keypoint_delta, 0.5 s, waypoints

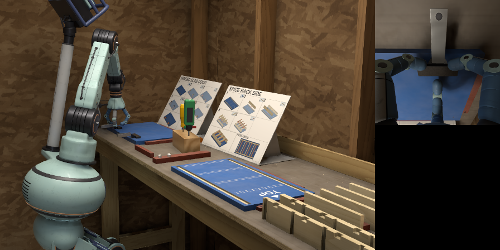R -359 517 2599, 0 100 1, 3 -1 100, 39, tips 0 -28 132, 24 14 132, -24 13 132. Base. Camera 548, 0 19 98, 100 0 0

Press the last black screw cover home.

R500511500500499507500499494t500507500i496498500m505498500 B500500500
